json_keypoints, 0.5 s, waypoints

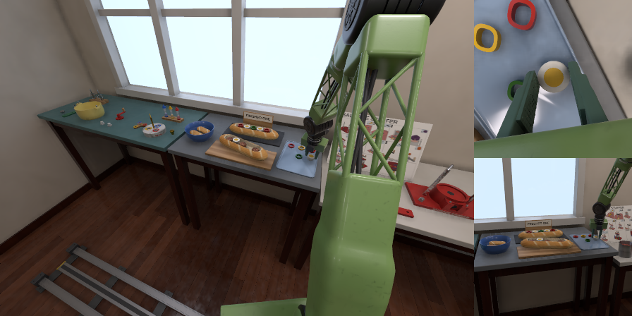R 762 -260 28, 24 -23 -94, -68 -73 0, 39. Base. Camera 26 188 620, 78 -6 -62, -7 -100 0
{"arm": {"points": [732.8, -232.6, 140.8, 782.2, -238.4, 27.7, 742.3, -281.5, 27.7]}, "base": [0.0, 0.0, 0.000]}

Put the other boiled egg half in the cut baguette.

{"arm": {"points": [742.4, -191.7, 212.9, 791.6, -197.9, 99.8, 752.4, -240.2, 99.8]}, "base": [0.1, 0.0, 0.000]}
